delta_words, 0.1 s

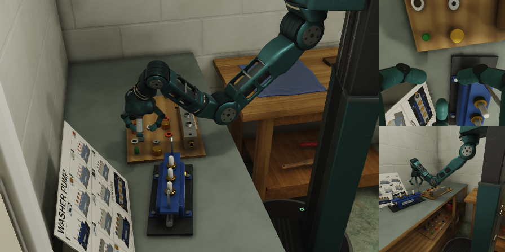R -161 798 1097, 0 100 0, 86 0 -50, 48, tips 0 -32 137, 28 16 137, -28 16 136. Base. Camera 934, -1 57 82, 100 2 0

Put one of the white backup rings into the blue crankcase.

R left 21 down 9 away 48 cw 6 open 1t500499500i501501500m499500500 B500500500
